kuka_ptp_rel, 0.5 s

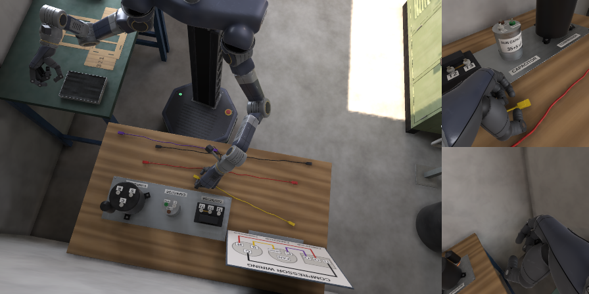R joints 68 66 -30 107 62 -92 68, 499 -362 346, 51 57 -64, 74 -67 0, 13, tips 17 27 107, 18 67 108, 6 44 74, -10 40 66, -21 39 59. L joints 58 40 -57 83 61 -68 3, 550 236 19, -5 -47 -88, -99 11 0, 13, tips 17 -27 106, 17 -66 108, 6 -44 74, -10 -40 66, -21 -39 60. Torso joints 542. Base. Camera 823 381 1360, -31 -8 -95, -37 93 5

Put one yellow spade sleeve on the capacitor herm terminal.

R: PTP_REL {A1 0.00, A2 -0.05, A3 -0.03, A4 0.02, A5 -0.03, A6 0.03, A7 -0.02}
R: GRIP(13.0)
L: PTP_REL {A1 0.21, A2 -2.49, A3 -2.38, A4 -1.11, A5 -1.95, A6 4.39, A7 0.15}
